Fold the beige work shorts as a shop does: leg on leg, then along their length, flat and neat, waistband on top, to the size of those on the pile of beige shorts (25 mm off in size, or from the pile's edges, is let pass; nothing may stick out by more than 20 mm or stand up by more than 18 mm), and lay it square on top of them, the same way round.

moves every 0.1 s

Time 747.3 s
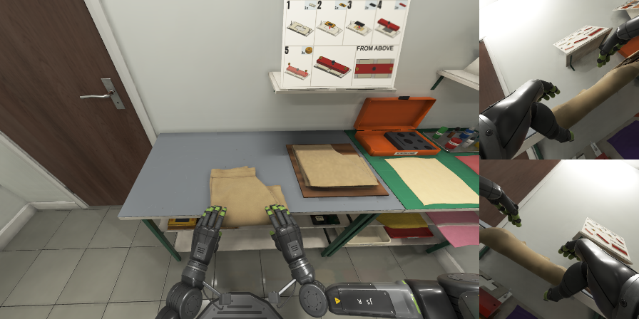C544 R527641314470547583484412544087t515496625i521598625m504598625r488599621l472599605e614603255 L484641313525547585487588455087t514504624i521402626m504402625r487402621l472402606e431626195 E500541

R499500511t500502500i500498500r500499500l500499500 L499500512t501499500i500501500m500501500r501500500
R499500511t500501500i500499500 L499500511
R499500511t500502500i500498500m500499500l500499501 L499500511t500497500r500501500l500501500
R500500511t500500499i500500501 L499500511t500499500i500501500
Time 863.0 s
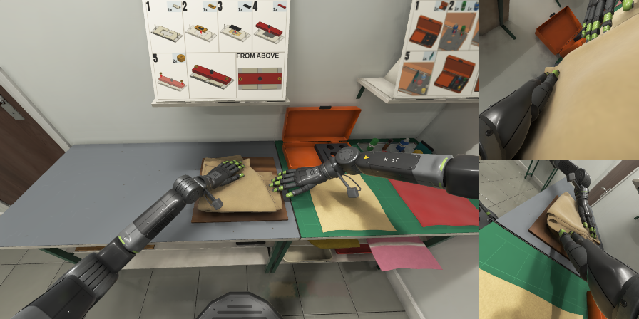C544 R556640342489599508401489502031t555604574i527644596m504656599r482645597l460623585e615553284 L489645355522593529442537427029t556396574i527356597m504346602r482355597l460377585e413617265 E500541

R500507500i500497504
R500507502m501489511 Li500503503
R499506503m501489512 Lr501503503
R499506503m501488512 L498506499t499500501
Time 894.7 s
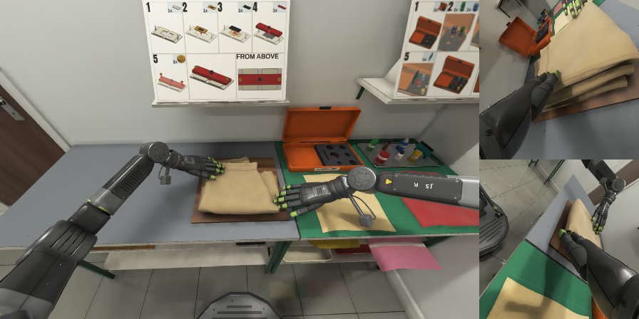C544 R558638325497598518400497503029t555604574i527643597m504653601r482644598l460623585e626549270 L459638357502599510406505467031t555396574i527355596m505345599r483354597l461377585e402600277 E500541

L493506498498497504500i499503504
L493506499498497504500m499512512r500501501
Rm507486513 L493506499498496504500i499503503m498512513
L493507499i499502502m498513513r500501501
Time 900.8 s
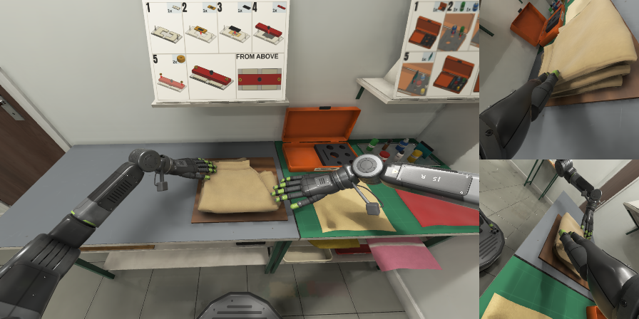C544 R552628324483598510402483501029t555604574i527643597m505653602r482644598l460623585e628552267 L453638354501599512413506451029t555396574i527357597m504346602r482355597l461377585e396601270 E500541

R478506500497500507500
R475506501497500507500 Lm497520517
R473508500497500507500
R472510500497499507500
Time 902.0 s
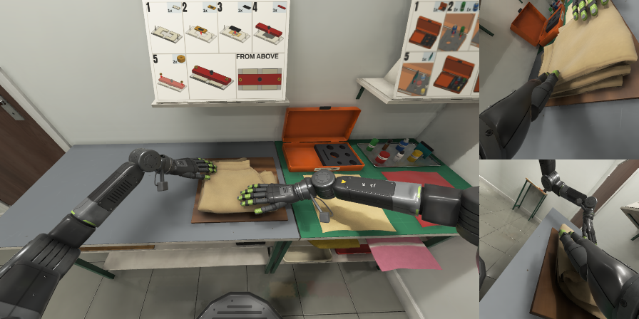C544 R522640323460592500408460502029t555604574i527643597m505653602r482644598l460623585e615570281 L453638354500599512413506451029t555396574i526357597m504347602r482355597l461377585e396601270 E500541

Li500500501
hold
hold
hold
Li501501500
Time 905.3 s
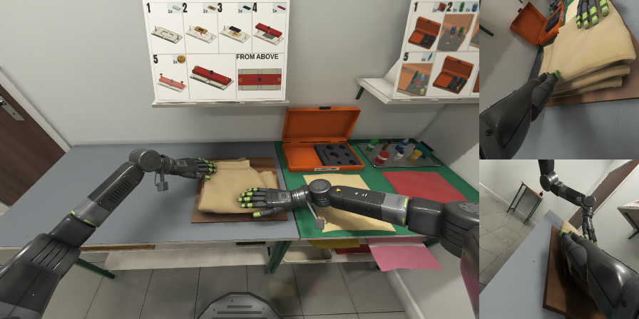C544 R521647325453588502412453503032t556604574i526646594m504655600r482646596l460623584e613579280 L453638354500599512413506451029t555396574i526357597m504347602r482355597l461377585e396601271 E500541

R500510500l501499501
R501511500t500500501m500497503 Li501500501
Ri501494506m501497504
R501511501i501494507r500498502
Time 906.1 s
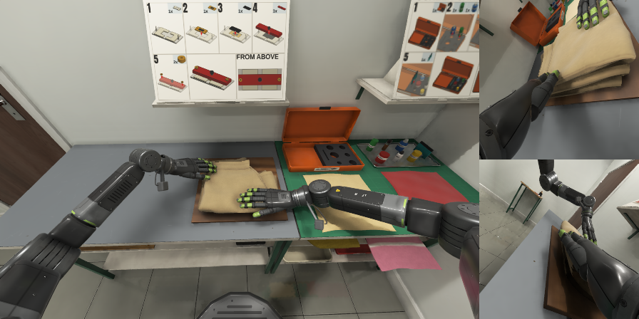C544 R521648325453588502412452503031t557603575i527645595m504655600r482646596l460623585e613580280 L453638354500599512413506451029t555396574i527356597m504347602r482355597l461377585e396601271 E500541

Ri501492509m500495505r500497503
Rr500497504
Rt498501500i500492509m500495505l500498502 Lm498519517
Ri500491509m500495506r500496504
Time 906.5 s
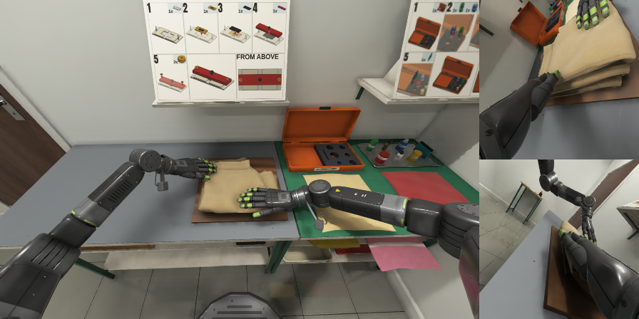C544 R521648325452588502412452503030t556604574i527645596m504654601r482646597l460623585e613580280 L453638354500599512413506451029t555396574i527356597m504346602r482355597l461377585e396601271 E500541

Rr500498502 Li501501500
Rt500500499
Rt501500500r500496503l500499502
Rt499500500i501491509 Lm498519517
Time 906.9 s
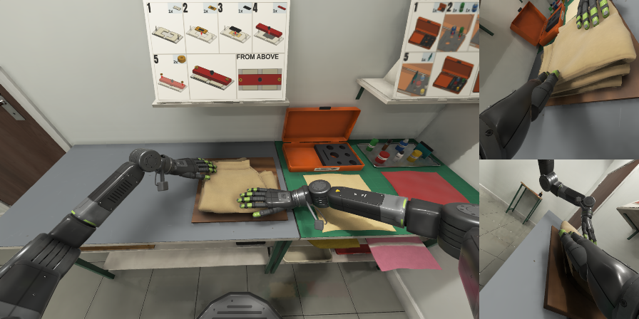C544 R521648325452588502412452503030t556604574i527644596m504654601r482645597l460623585e613581280 L453638354500599512413506451029t555396574i527357596m504346602r482355597l461377585e396601271 E500541

Rr500496504
Rm500495506l500498503
L496505500
L496499500i500500501
Rr500496504 L496492501
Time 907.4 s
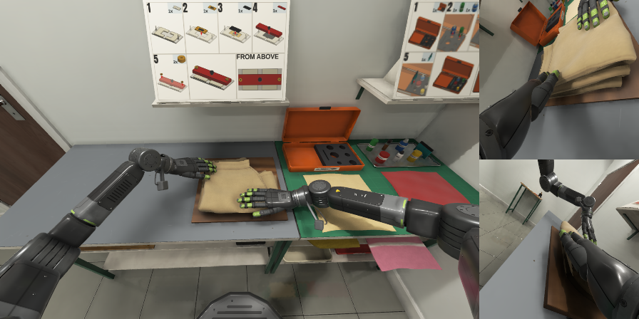C544 R521648325451587503413451503030t555604574i527644596m505654602r483645597l460623585e613581280 L453637354500599511413505450028t555396574i527357597m504349605r482355597l461377585e396600271 E500541

R502511499i501490510l500498501 L496487501m499516514
Rt501500500 L497485501m499512510
Rm500495505r499497504l500498501 L499487501m500508506
Rr499497504l500498501 L500490500500497500500m500501500
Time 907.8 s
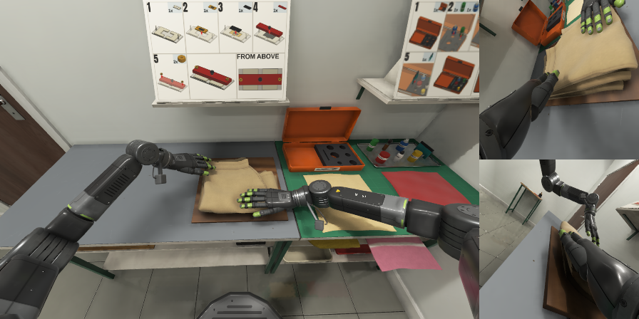C544 R521647325451587503413451502029t556604574i527643597m505653602r483644597l460622587e613581279 L452632354497600509414502450021t555396574i527357597m503362617r482355597l461377585e396598273 E500541

R502511499498500496500l500498501 L501494499501496498500m501494495
Rl500498500 L502497498502494496500m501487488
Ri500491509 L504500496502494495500m501487488
Rt499500501m499496505l499501496 L506500494503494495500m501490491
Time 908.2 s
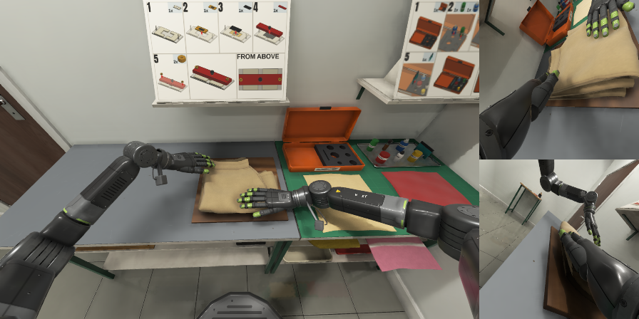C544 R521647325451587503413451503029t556604574i527643597m505653602r483644598l460622586e613581279 L453630353501599512418507444027t555396574i527357597m504351607r482355597l461377585e395599270 E500541

R503511499m499496505 L508500493503493495500
Rt498500501l500500499 L510499491503493494500
Rt499500500r499497503 L512499490503493494500
Rt499501500 L513500488503493494500
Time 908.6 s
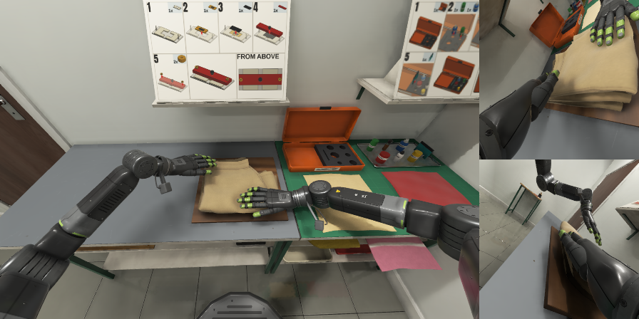C544 R521648325451587502413451503030t555604575i527644597m505654602r482645597l460623583e613581279 L457630350507598516424516437029t555396574i527357597m505346602r482355597l461377585e393602265 E500541

Rm499495504l500499501 L515500488503493494500
Rr499497504l500499502 L515500487503493494500
Rt500500499 L516500486503493495500
Rl500499503 L516500486503493495500
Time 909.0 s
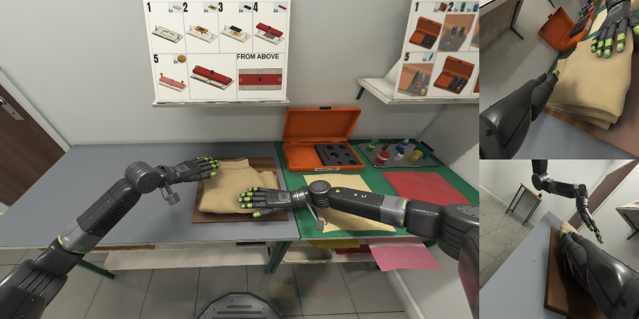C544 R521648325451587502413451503029t555604575i527644597m504653601r482645597l460623583e613581279 L463630344513597522433525430029t555396574i527357597m505346602r482355597l461377585e394607258 E500541

Rt499500500l500498503 L516501486503493495500
Rl500498504 L515501487503494494500
Ri500490510m499495506l500499502 L515501487503494494500
L514501488503494495500
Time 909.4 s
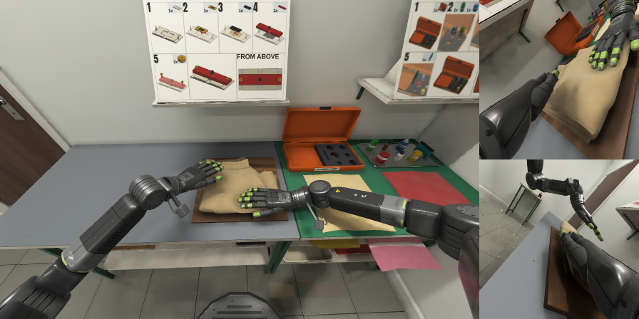C544 R521648325451587502413451503029t555604574i527644597m504653601r482645597l460623585e613581279 L469630339519594527442533426029t555396574i527357597m505346602r482355597l461377585e396613252 E500541

Rt501500500 L514502489503493497500
Rr500496504 L512504490503493498500
L512508490503494498500
L511511490503494498500
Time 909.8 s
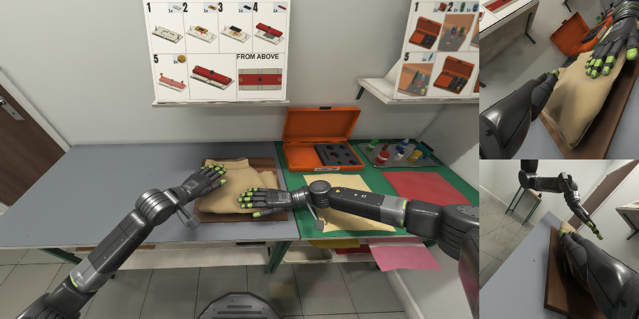C544 R521648325451587502413451503030t556604574i527644597m504653602r482645597l460623585e613581279 L474631335520592533450539422029t555396574i527357597m505346602r482355597l461377585e402619245 E500541

Rl501498502 L511512491503495499500
Ri499490510 L510512492502495499500
L509511493502495499500
Rt499500500 L506509495
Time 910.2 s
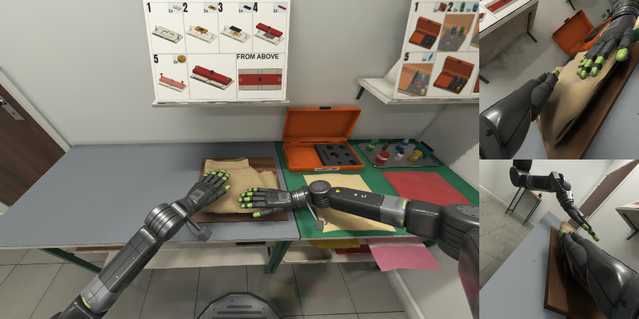C544 R521648325451587502413451503030t556604574i527643597m504653602r482645597l460623585e613581279 L478636331519591538457542420029t555396574i527357597m505346602r482355597l461377585e409625238 E500541

L503505497
Ri500490510
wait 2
Rt500500499
hold
L500500503
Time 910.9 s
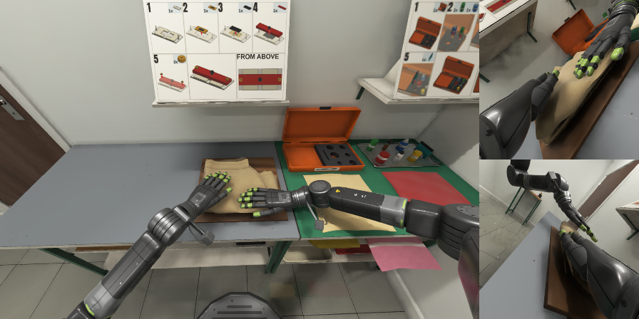C544 R521648325451587502413451503029t555604574i527643597m504653602r482645597l460623585e613581279 L479637330519590539458543420029t555396574i527357597m505346602r482355597l461377585e410626236 E500541

Rt498501500r500496504
Rt496502500l501499502 L500501502
Rt495502501m500496506
Rt498500500
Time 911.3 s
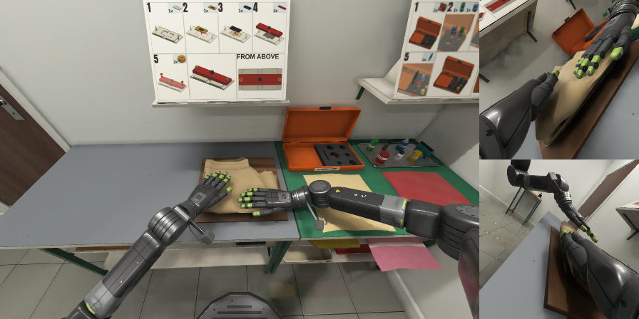C544 R521648325451587502413451503028t552605574i527644597m504654602r482645597l460623585e613581279 L479637331519590539458543420029t555396574i527357597m505346602r482355597l461377585e410626236 E500541

hold
Rt500499500
Rt499500501l500499501
Rt498501501
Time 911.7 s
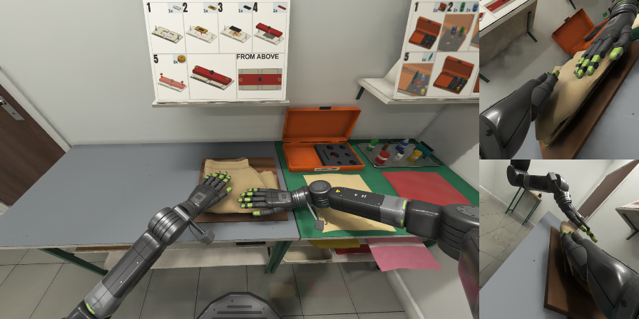C544 R521648325451587502413451503029t551605574i527644597m504654602r482645597l460623585e613581279 L479637331518590539458543420029t555396574i527357597m505346602r482355597l461377585e410626236 E500541

Rm500495505 L501502500500499500500
Rt499500500m500495504l500498502 L502504500501499499500
Rt501500500m500496503 L503506499
Rm500496504 L502506499501499499500
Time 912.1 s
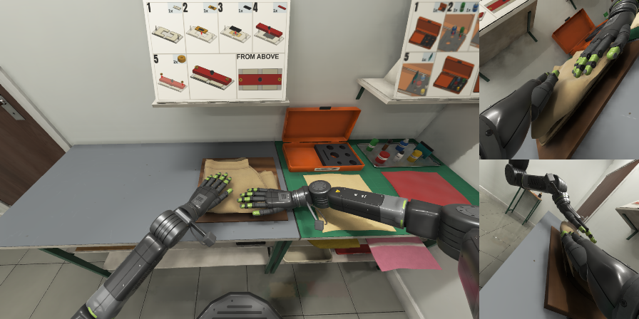C544 R521648325451587502413451503028t551605575i527643597m504653601r482645597l460623585e613581279 L480639331519590540459544420029t555396574i527357597m505346602r482355597l461377585e412626235 E500541

L503506499
L503507499501499499500
L503507499
Rt500500499 L502507500500499499500
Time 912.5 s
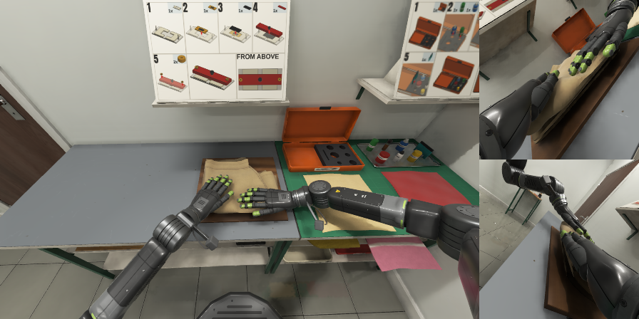C544 R521648325451587502413451503028t552605575i527643597m504654601r482645597l460623585e613581279 L481642330519589541460545420029t555396574i527357597m505346602r482355597l461377585e414628232 E500541

Rm499495505r501496504 L502505500
Rt501499500 L502505500501499499500
hold
Rt500500501
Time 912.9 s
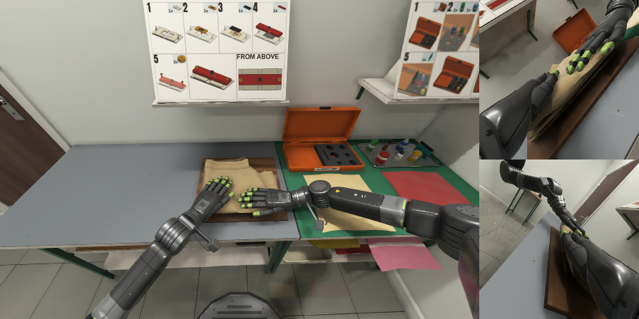C544 R521648325451587502413451503029t553604574i527643597m504653601r482645597l460623585e613581279 L481643330520588542462547420029t555396574i527357597m505346602r482355597l461377585e415628230 E500541

Rt498501500m500496506
Rt498501500
hold
Rm499497503 L500501501t501500500
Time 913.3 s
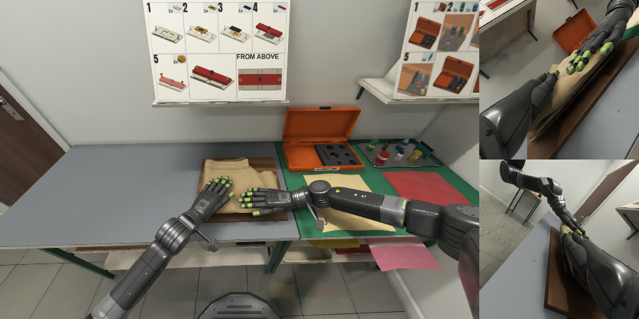C544 R521648325451587502413451503028t552605574i527643597m504654602r483645597l460623585e613581279 L481643330520588542462547420029t555396574i527357597m505346602r482355597l461377585e415628230 E500541

Rr500497505 L500504501
Ri500490510 L500506501
L500508501
Rm500497502r500498502 L500509501t501501501
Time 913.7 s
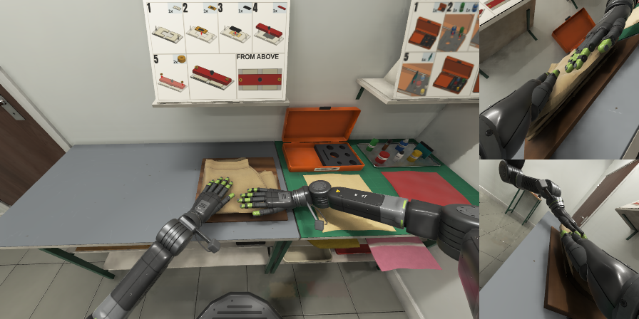C544 R521647325451587502413451503028t551605574i527643597m504653603r482644599l460623585e613581279 L482645330520588542462547420029t556396573i527357597m505346602r482355597l461377585e415628230 E500541

Rm500497502l500498502 L499509501
Rm500497501 L499510501
Ri500491509 L499511501499500501500t499501502
Rm500500498 L499512501
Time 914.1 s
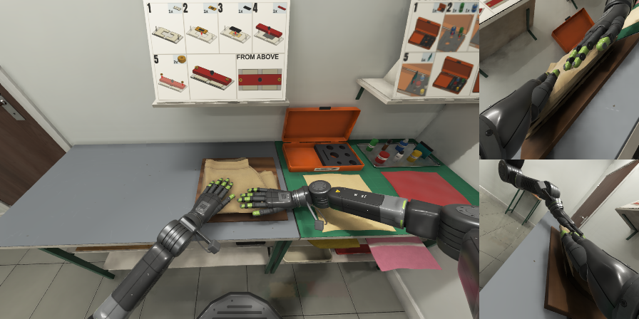C544 R521648325451587503413451503028t551605574i527643597m504653601r482644598l460622585e613581280 L482646330521588543462548421029t556396574i527357597m505346602r482355597l461377585e415629230 E500541

Rm500498500 L498512501
Ri501491509r500499500 L498513501t499501502i499500500
Rm500498502r500499500l501499501 L498513501m500500499
Rt500499500r500499500 L498514501
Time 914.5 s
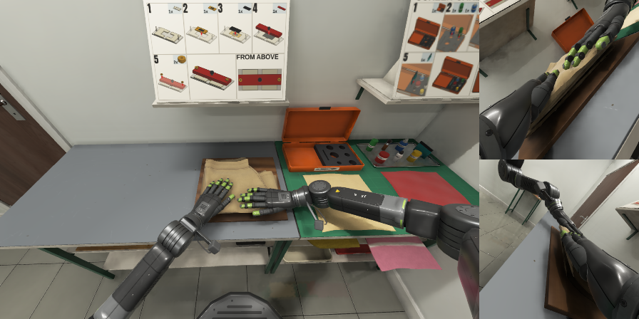C544 R521648325451587503413451503028t551605574i527643597m504653600r482645598l460623585e613581280 L482647330521588543462548421029t555396574i526356596m504347603r482355597l461377585e416629229 E500541

Ri500491509m500499503r500499499 L498514501m500500499l499500500
Rm500498504r500500497 L497515501t500501503m500500499
Rt500501500r500501496 L497515501m500500498
Rt500501500i500491509m500497504r500502495l500498502 L497516501i501501500m500500498
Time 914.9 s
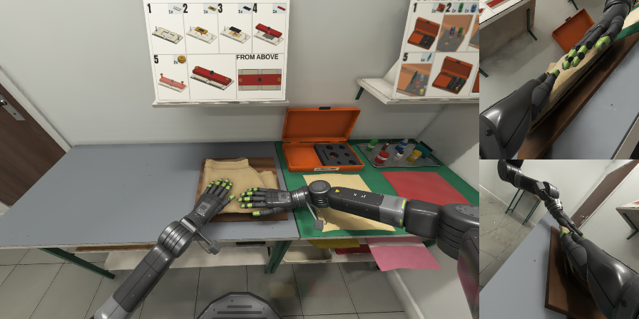C544 R521648325451587502413451503029t552605574i527644596m504654601r482646594l460623584e613581280 L482647330522587544463549421029t556396574i526356596m504347603r482355597l460377585e416629229 E500541

Rr500500498 L497516501t500502503m501500497
Rr500499501l500498503 Lt499502503m501500496
Rm500496505r500498504 L497516501i501501501m501498494
Ri500490510r500498504 Lt499502504m501498496r500500501
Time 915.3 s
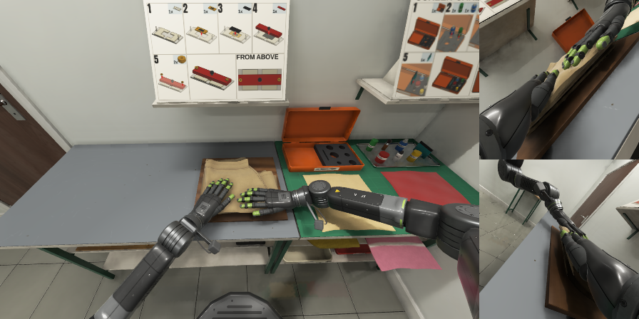C544 R521648325451587502413451503029t552605574i527644596m504654601r482646594l460624584e613581280 L482647331522587543463549421029t555396573i527356595m505346598r482355597l460377585e416629229 E500541

Rt500500499r500498504 Lt500502504i500501502m500497497
Rm501495505l501497503 Lm500498500
Rt501499500r500498503 Lt500502504l501501501
Rr500498503 Lt499502505i500502502m500501503
